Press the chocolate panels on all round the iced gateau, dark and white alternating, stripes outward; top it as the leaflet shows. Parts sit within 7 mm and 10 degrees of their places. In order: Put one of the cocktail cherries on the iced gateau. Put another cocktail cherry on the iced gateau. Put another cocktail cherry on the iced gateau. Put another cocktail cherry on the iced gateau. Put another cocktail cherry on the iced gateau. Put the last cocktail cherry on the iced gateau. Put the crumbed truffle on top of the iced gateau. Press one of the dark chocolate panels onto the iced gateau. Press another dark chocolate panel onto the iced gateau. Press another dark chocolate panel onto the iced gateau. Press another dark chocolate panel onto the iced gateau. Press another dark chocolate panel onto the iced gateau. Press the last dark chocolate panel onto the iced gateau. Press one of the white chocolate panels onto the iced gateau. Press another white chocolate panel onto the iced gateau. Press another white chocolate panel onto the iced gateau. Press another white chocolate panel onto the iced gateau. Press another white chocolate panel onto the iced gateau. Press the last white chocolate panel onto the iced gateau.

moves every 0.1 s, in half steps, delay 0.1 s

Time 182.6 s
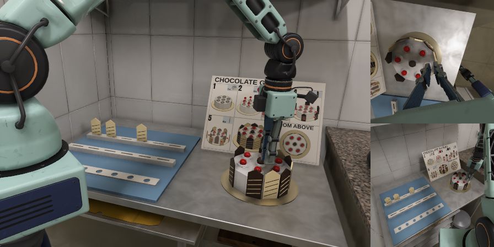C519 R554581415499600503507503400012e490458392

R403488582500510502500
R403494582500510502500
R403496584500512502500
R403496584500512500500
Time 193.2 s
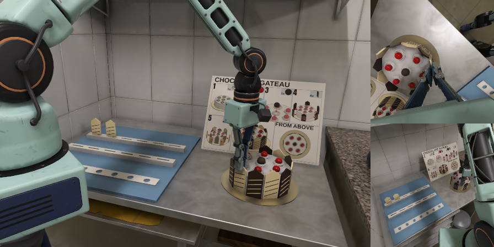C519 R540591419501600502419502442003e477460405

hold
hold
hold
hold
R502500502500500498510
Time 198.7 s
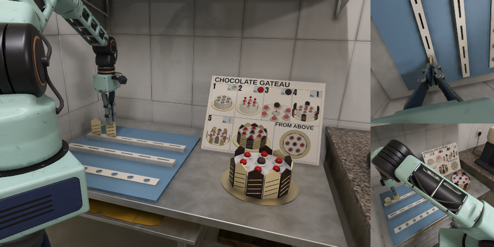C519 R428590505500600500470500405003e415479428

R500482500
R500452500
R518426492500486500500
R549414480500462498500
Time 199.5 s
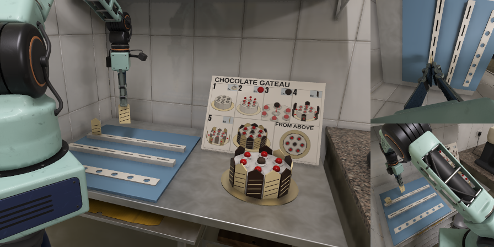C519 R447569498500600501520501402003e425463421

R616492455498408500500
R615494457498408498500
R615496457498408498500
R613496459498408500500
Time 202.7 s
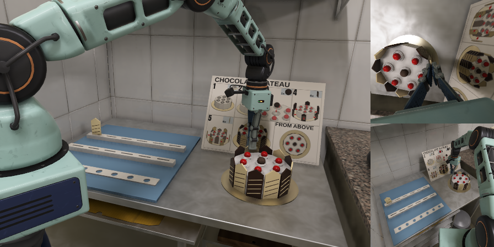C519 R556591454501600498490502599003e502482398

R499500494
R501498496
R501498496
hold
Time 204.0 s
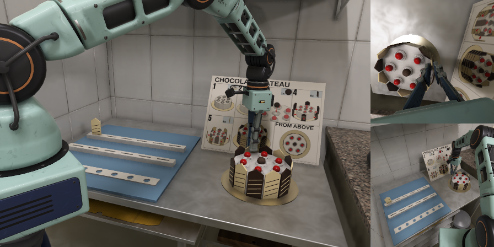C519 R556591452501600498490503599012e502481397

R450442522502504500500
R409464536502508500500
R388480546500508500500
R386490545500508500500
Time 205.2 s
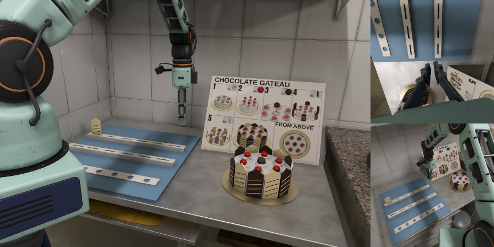C519 R496578477501600499507501600012e471459408

R388496544502510500500
R386496545502510500500
R384496547500508500500
R382498546500508502500
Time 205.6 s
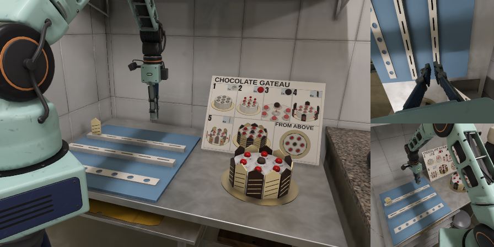C519 R470577487501600499514501599012e459459414

R387498543502510502500
R384496545502510500500
R386496545502508500500
R384500547502508500500
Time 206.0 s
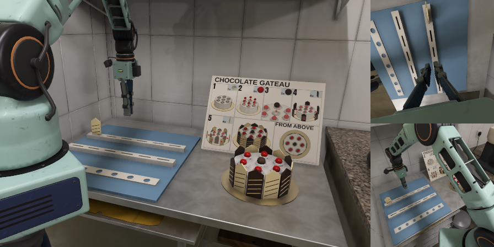C519 R445576497501600499521501598012e447463421

R388502544502510500500
R389504542502510502500
R411508534500508502500
R437514526
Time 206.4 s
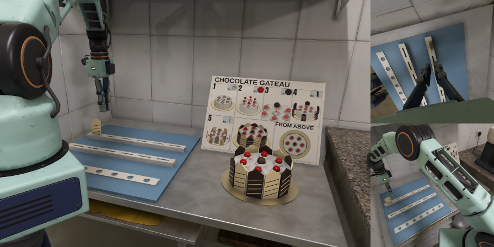C519 R420577507500600500528500596012e433472427

R468510514502502500500
R491504504
hold
hold
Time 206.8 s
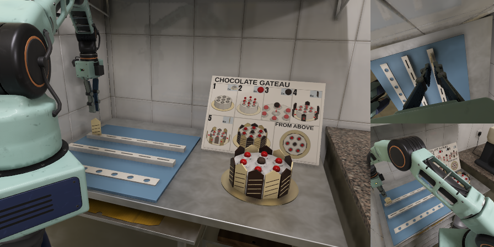C519 R412579510501600500531500595012e428477430

R500520500
R500538500
R500546498
R500536500e492516507
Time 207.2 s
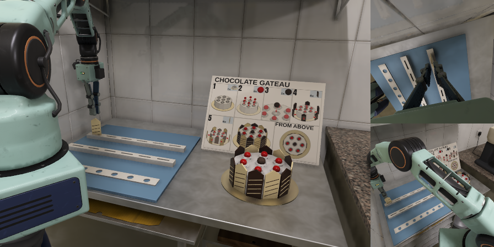C519 R412583510500600500530500595012e428479430

R500528500
R500520502
hold
hold
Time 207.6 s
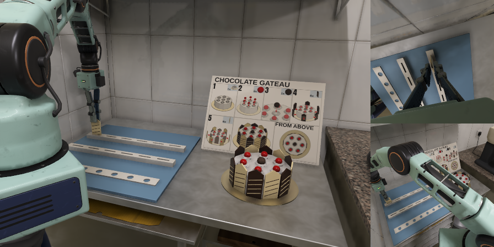C519 R412590510500600500530500595012e427482432

R500500498
hold
R500500500500498500488
hold
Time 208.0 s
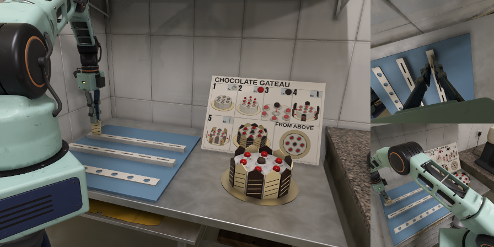C519 R412590510500600500530500595012e427482432

hold
hold
hold
hold
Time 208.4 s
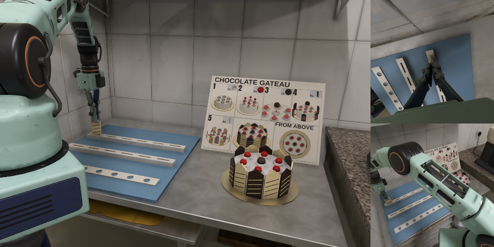C519 R412589510500600500530500596003e427482432

R500494500
R502468500
R507436495500504500500
R530414482500514500500
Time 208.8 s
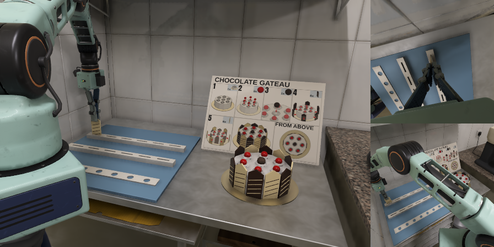C519 R412587510500600500530500596003e428481431

R560414466500524500500
R588436453498532502500
R602462444498538502500
R611482442498542500500
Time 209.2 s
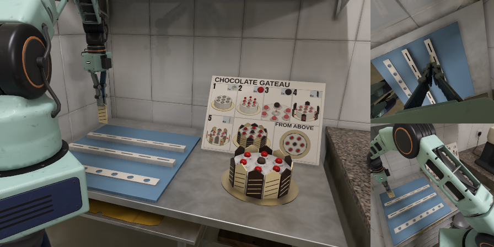C519 R424570503500600501545499589003e434465423

R611488438498544500500
R611494440498544500500
R613496440498544500500
R611498440498544498500e527472469
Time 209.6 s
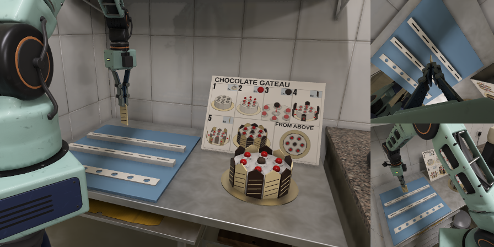C519 R448567490500600500572500570003e443453413

R613496438498544498500e525474469
R611496440500544500500e529480471
R611496440500544500500
R613496438498544498500
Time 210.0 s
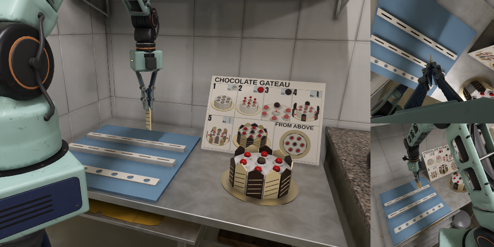C519 R472566477500600500591500543003e450448406

R611496440498542498500
R613496438500544500500
R613496438500544500500
R614496436500544498500
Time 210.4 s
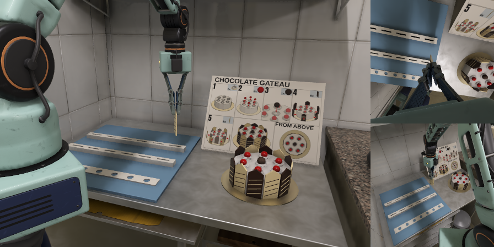C519 R496565463501600500599499510003e458446401

R611498440500544498500
R611500440500544498500
R607502441500542500500
R588508451500532498500
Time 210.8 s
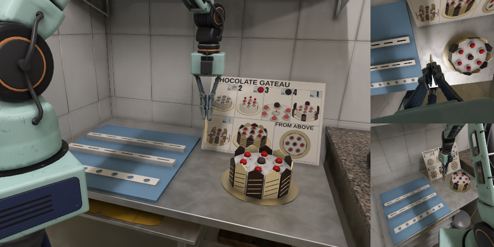C519 R521565450501600500597499477003e467447398

R563514464498524498500
R532510482498514498500
hold
hold
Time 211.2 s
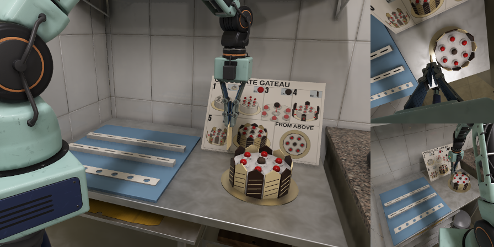C519 R535567442501600499591499459003e474451397

hold
R502530498
R505562497
R507584497e523540527
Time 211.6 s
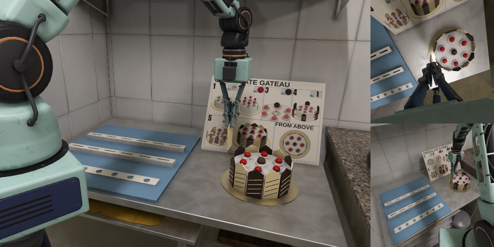C519 R535569441502600499591498459003e475451398

R506584499500498500500
R504570499
R504554499500500500500
R505534497
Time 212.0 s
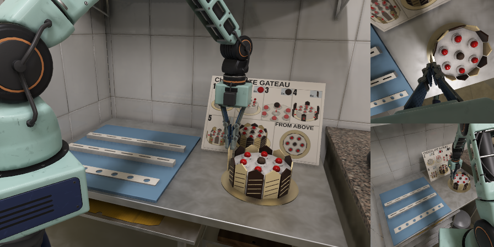C519 R536586441501600499591498459003e480460403

R507514497
R507502495
R507500495
R507500497
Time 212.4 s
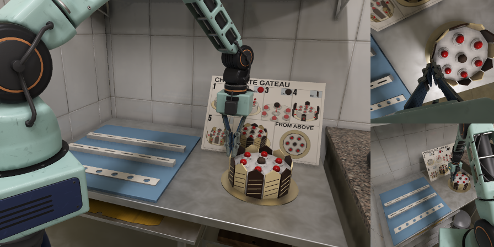C519 R538591440501600499591498459003e482463404

R504500499
R504500499
hold
hold
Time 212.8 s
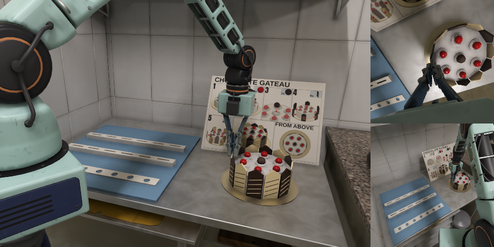C519 R538591440501600499591499459003e483463404

R504500499
hold
R504500499500500500510
R504500499500500500506
hold
